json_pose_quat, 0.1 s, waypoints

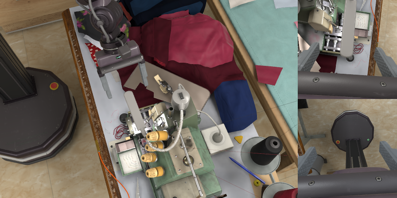R 305 38 421, 0 0 -100, 0 -100 0, 110. L 438 506 240, 53 3 -85, 6 -100 0, 96. Camera 836 444 1006, -41 13 -90, 31 95 0
{"right": {"position": [0.305, 0.038, 0.421], "rotation": [0.001, 1.000, 0.000, -0.001], "gripper": 0.110}, "left": {"position": [0.438, 0.506, 0.240], "rotation": [0.008, -0.961, -0.029, -0.276], "gripper": 0.096}}

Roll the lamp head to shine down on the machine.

{"right": {"position": [0.304, 0.038, 0.421], "rotation": [0.000, 1.000, 0.001, -0.001]}, "left": {"position": [0.408, 0.505, 0.287], "rotation": [0.003, -0.961, -0.031, -0.274], "gripper": 0.110}}
